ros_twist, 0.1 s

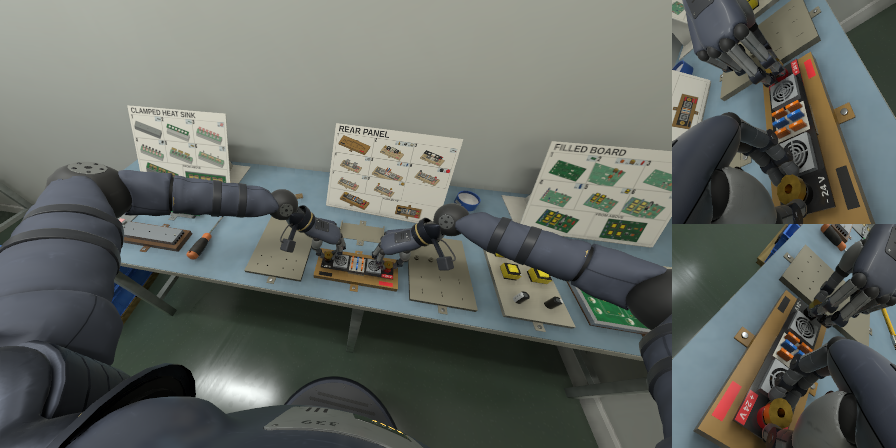R 485 -69 860, 0 -1 -100, -4 100 -1, 19, tips 15 29 124, 24 63 125, 7 64 125, -10 42 57, -21 41 52. L 485 109 862, 0 1 -100, -23 97 1, 19, tips 16 -29 124, 24 -63 125, 6 -63 125, -10 -42 57, -22 -41 52. Base. Camera 126 15 1427, 64 13 -76, 19 -98 0

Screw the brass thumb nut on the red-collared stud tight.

right_twist: {linear: {x: 0.000, y: 0.000, z: 0.000}, angular: {x: -0.01, y: 0.00, z: -1.23}}
right_gripper: {position: 0.004}
right_thumb: {thumb_x: 0.000, thumb_y: 0.000, thumb_z: 0.000}
right_index: {index_x: 0.000, index_y: 0.000, index_z: 0.000}
right_middle: {middle_x: 0.000, middle_y: 0.000, middle_z: 0.000}
right_ring: {ring_x: 0.000, ring_y: 0.000, ring_z: 0.000}
right_little: {little_x: 0.000, little_y: 0.000, little_z: 0.000}
left_twist: {linear: {x: -0.008, y: -0.003, z: 0.000}, angular: {x: -0.06, y: -0.01, z: -1.25}}
left_gripper: {position: 0.004}
left_thumb: {thumb_x: 0.000, thumb_y: 0.000, thumb_z: 0.000}
left_index: {index_x: 0.000, index_y: 0.000, index_z: 0.000}
left_middle: {middle_x: 0.000, middle_y: 0.000, middle_z: 0.000}
left_ring: {ring_x: 0.000, ring_y: 0.000, ring_z: 0.000}
left_little: {little_x: 0.000, little_y: 0.000, little_z: 0.000}
cmd_vel: {linear: {x: 0.000, y: 0.000}, angular: {z: 0.00}}
